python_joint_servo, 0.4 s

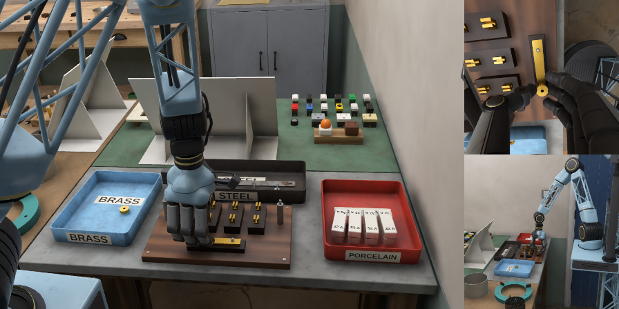R joints 65 30 46 136 -47 30 -156, 463 -184 48, 0 -1 -100, -100 8 0, 19, tips 0 -21 175, 30 14 176, 0 21 179, -30 14 176. Torso joints 469. Camera -278 -450 686, 84 20 -50, 20 -98 -6
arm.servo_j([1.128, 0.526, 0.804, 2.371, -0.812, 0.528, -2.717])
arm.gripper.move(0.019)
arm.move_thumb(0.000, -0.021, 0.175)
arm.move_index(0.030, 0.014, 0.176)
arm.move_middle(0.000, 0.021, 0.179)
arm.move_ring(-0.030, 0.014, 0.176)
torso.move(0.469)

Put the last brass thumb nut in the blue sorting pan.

arm.servo_j([1.216, 0.554, 0.910, 2.371, -0.867, 0.581, -2.808])
arm.gripper.move(0.005)
arm.move_thumb(0.000, -0.013, 0.172)
arm.move_index(0.030, 0.015, 0.176)
arm.move_middle(0.000, 0.012, 0.176)
arm.move_ring(-0.030, 0.015, 0.176)
